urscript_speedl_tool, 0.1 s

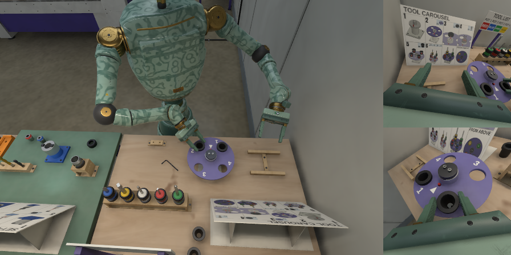R 13 847 515, 61 63 -48, -61 -1 -79, 52. L 323 743 484, -30 40 -87, -95 -1 33, 75. Base. Camera 971, -2 81 59, 100 3 0

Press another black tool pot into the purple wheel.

speedl(in_tool([0.000, 0.000, 0.000, 0.00, 0.00, 0.00]), a=5) # right
rq_move(157) # right
speedl(in_tool([0.000, 0.000, 0.000, 0.00, 0.00, 0.00]), a=5) # left
rq_move(81) # left
set_base([0.000, 0.000, 0.00])
